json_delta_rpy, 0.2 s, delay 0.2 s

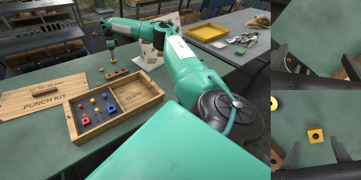R 757 -442 865, 0 1 -100, 86 -52 -1, 60. L 518 205 978, -1 0 -100, 40 -92 0, 110. Base. Head -44 49. Camera 112 -54 1327, 47 -45 -75, -69 -73 0

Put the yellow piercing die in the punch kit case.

{"right": {"position": {"x": -0.1, "y": -0.3, "z": -17.4}, "rotation": {"roll": 0.0, "pitch": 0.0, "yaw": -0.3}}}
